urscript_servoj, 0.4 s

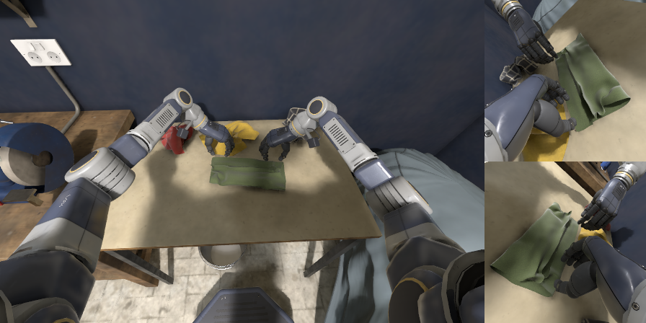R joints 31 62 -59 56 85 -81 -68, 582 -149 854, 0 2 -100, 13 99 2, 37, tips 15 21 124, 21 73 126, 4 73 125, -13 74 122, -28 75 109. L joints 9 74 -68 29 99 -80 -81, 616 55 855, -1 1 -100, 8 100 1, 37, tips 15 -21 124, 21 -72 125, 4 -73 125, -12 -73 122, -28 -75 109. Torso joints 545. Base. Head -3 50. Camera 112 -5 1402, 64 -3 -77, -5 -100 0
servoj([0.5332, 1.0830, -1.0322, 0.9698, 1.4785, -1.4211, -1.1914]) # right
rq_move(156) # right
set_thumb([0.015, 0.021, 0.124]) # right
set_index([0.021, 0.073, 0.126]) # right
set_middle([0.004, 0.073, 0.125]) # right
set_ring([-0.013, 0.074, 0.122]) # right
set_little([-0.028, 0.075, 0.109]) # right
servoj([0.1584, 1.2905, -1.1825, 0.5097, 1.7305, -1.3935, -1.4173]) # left
rq_move(158) # left
set_thumb([0.015, -0.021, 0.124]) # left
set_index([0.021, -0.072, 0.125]) # left
set_middle([0.004, -0.073, 0.125]) # left
set_ring([-0.012, -0.073, 0.122]) # left
set_little([-0.028, -0.075, 0.109]) # left
set_torso([0.545])
set_base([0.000, 0.000, 0.0000])
set_head([-0.0542, 0.8716])

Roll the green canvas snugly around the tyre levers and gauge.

servoj([0.5214, 1.0918, -1.0375, 0.9669, 1.4680, -1.4191, -1.1804]) # right
set_little([-0.027, 0.076, 0.109]) # right
servoj([0.1383, 1.2950, -1.1686, 0.4629, 1.7405, -1.4188, -1.4939]) # left
rq_move(157) # left
set_thumb([0.015, -0.021, 0.125]) # left
